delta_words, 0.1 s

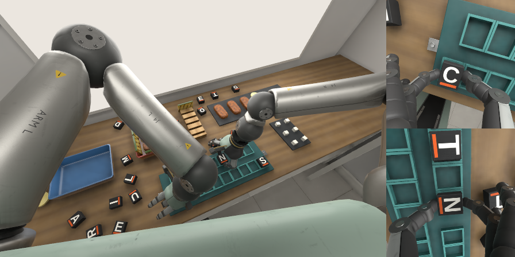R 125 597 280, -17 98 5, -38 -11 92, 35, tips 0 -28 145, 23 78 145, 0 25 146, -23 77 145. L -62 597 124, -22 97 7, 83 15 54, 30, tips 0 25 145, 23 -86 142, 0 -23 146, -23 -77 145. Base. Camera 639, 0 81 59, 100 0 0

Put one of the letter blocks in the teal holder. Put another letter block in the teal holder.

R right 1 down 6 away 3 tipnear 4 tipleft 3 close 15t500509497i500500500m500486496r500501500 L left 1 down 6 near 2 tipaway 3 tipright 2 close 15t500490497i500500500m500517494r500499500 B500500500
